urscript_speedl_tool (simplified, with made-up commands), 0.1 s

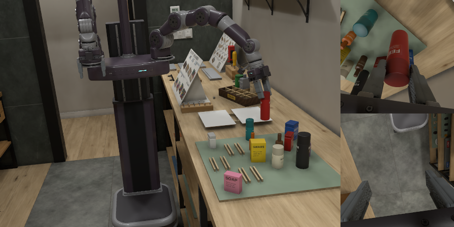R -392 389 1672, 0 100 0, 99 0 11, 94. L 390 504 1553, 21 93 -30, 81 0 59, 39. Base. Camera 705, -2 34 94, 100 7 0

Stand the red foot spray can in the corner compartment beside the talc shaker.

right: speedl(in_tool([-0.003, 0.003, 0.000, 0.00, 0.00, 0.00]), a=5)
right: rq_move(0)
left: speedl(in_tool([0.133, 0.163, -0.056, -0.02, -0.01, -0.03]), a=5)
left: rq_move(164)
set_base([0.000, 0.000, 0.00])
